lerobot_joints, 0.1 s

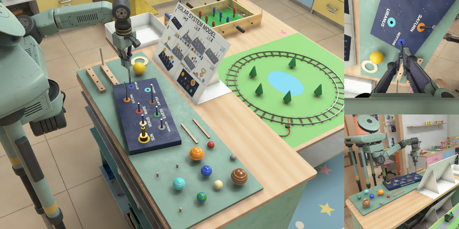R joints -76 110 76 107 67 97 50, 651 138 160, 0 0 -100, -100 -8 0, 6. Torso joints 580. Base. Camera -17 -914 1029, 48 55 -69, 75 -66 0
{"j1.pos": -75.6, "j2.pos": 109.9, "j3.pos": 76.0, "j4.pos": 107.1, "j5.pos": 66.8, "j6.pos": 97.0, "j7.pos": 50.1, "grip.pos": 5, "t1.pos": 580.4, "forward.pos": 0.0, "left.pos": 0.0, "turn_left.pos": 0.0}

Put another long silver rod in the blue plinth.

{"j1.pos": -75.5, "j2.pos": 109.6, "j3.pos": 76.2, "j4.pos": 107.5, "j5.pos": 66.9, "j6.pos": 96.6, "j7.pos": 49.6, "grip.pos": 0, "t1.pos": 580.5, "forward.pos": 0.0, "left.pos": 0.1, "turn_left.pos": 0.0}
